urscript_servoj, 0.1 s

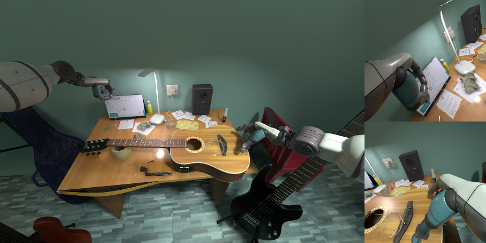R joints 47 84 -41 118 60 -18 75, 654 -350 135, 19 68 -71, 96 -26 0, 85, tips 21 -14 151, 21 130 153, 8 54 92. L joints 117 49 -94 65 110 -42 -22, 962 355 229, 12 -12 -99, -85 50 -16, 0, tips 24 -48 133, 28 -66 136, 9 -56 80. Torso joints 423. Base. Head -6 40. Camera 226 -8 635, 76 -8 -64, -10 -99 0
servoj([0.8290, 1.4636, -0.7219, 2.0508, 1.0450, -0.3173, 1.3128]) # right
rq_move(72) # right
set_thumb([0.021, -0.014, 0.151]) # right
set_index([0.021, 0.130, 0.153]) # right
set_middle([0.008, 0.054, 0.092]) # right
servoj([2.0455, 0.8532, -1.6399, 1.1416, 1.9142, -0.7270, -0.3885]) # left
rq_move(255) # left
set_thumb([0.024, -0.048, 0.133]) # left
set_index([0.028, -0.066, 0.136]) # left
set_middle([0.009, -0.056, 0.080]) # left
set_torso([0.423])
set_base([0.000, 0.000, 0.0000])
set_head([-0.1002, 0.7004])

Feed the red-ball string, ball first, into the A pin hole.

servoj([0.8291, 1.4629, -0.7218, 2.0507, 1.0438, -0.3185, 1.3134]) # right
set_thumb([0.021, -0.015, 0.152]) # right
set_index([0.021, 0.129, 0.153]) # right
set_middle([0.009, 0.054, 0.092]) # right
servoj([2.1215, 0.8682, -1.6428, 1.1737, 1.8760, -0.7703, -0.2666]) # left
rq_move(254) # left
set_thumb([0.025, -0.051, 0.131]) # left
set_index([0.029, -0.062, 0.134]) # left
set_base([0.000, 0.000, 0.0003])
set_head([-0.1013, 0.7004])
